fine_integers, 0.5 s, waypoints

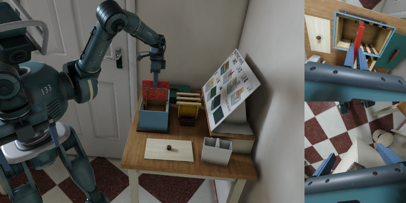R 347 -63 344, 0 0 -100, 0 100 0, 110. L 137 564 253, 0 0 -100, -68 73 0, 9. Base. Camera 844 -97 762, -62 56 -54, 66 75 1
34681,-6336,34361,-19,-31414,-16,11000,13672,56357,25303,11450,-29207,2,877,0,0,0

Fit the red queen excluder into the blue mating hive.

34681,-6335,34363,-19,-31414,-16,11000,13617,56414,18146,11478,-29278,159,0,-7,8,0
